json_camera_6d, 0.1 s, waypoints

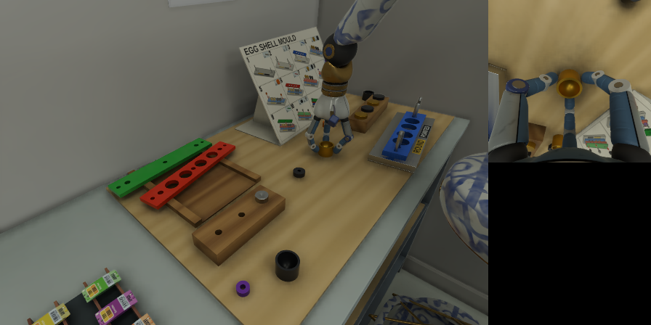R 227 -48 756, 5 83 56, -74 -35 58, 44, tips 0 -30 147, 26 15 147, -26 15 147. Base. Camera 425, -5 -83 -55
{"arm": {"position": [0.227, -0.048, 0.756], "rotation": [-0.676, 0.436, -0.594, -0.736, -0.348, 0.581], "gripper": 0.044, "thumb": [0.000, -0.030, 0.147], "index": [0.026, 0.015, 0.147], "middle": [-0.026, 0.015, 0.147]}, "base": [0.000, 0.000, 0.000]}

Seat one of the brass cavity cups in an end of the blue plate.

{"arm": {"position": [0.228, -0.049, 0.756], "rotation": [-0.676, 0.436, -0.594, -0.736, -0.348, 0.581], "gripper": 0.034, "thumb": [0.000, -0.025, 0.147], "index": [0.022, 0.013, 0.147], "middle": [-0.021, 0.012, 0.147]}, "base": [0.000, 0.000, 0.001]}
